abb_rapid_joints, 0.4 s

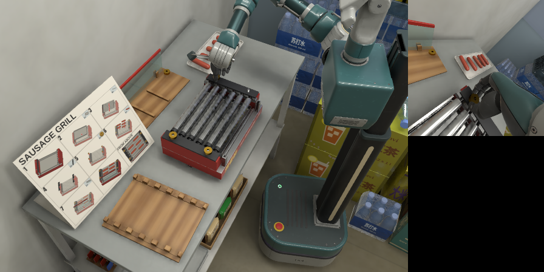R joints 110 33 -117 112 -94 104 -20, 476 -160 130, 1 0 -100, 7 -100 0, 19, tips 16 31 124, 21 65 125, 4 65 125, -13 61 121, -28 62 109. Torso joints 624. Base. Camera 382 955 1196, 8 -61 -79, -99 -13 1
MoveAbsJ [109.7,33.3,-117.2,111.6,-93.6,104.0,-20.5], vmax, fine, tool0;
g_MoveTo 18.6;
Set_thumb [15.7,31.2,123.9];
Set_index [20.7,64.7,125.2];
Set_middle [3.7,64.9,124.7];
Set_ring [-12.9,61.0,121.3];
Set_little [-27.6,62.3,108.9];
Set_torso [623.9];
Set_base [0.0,0.0,0.0];

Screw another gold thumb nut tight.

MoveAbsJ [104.6,31.3,-114.0,91.5,-67.2,109.0,17.7], vmax, fine, tool0;
g_MoveTo 3.6;
Set_thumb [17.8,56.9,113.8];
Set_index [19.9,50.0,119.9];
Set_middle [4.2,56.8,121.6];
Set_ring [-13.0,60.9,121.3];
Set_base [-0.1,0.1,0.0];
